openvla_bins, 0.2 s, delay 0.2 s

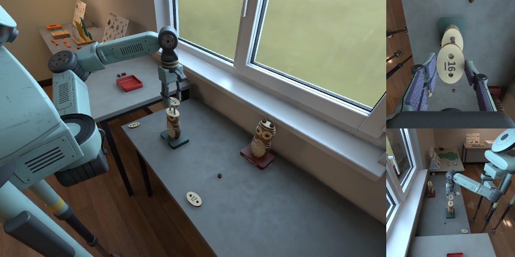R -88 -126 823, -1 76 65, 78 -40 48, 47. Base. Camera 697, 1 -75 -66

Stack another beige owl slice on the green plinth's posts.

128 128 128 128 128 128 83 128 128 128
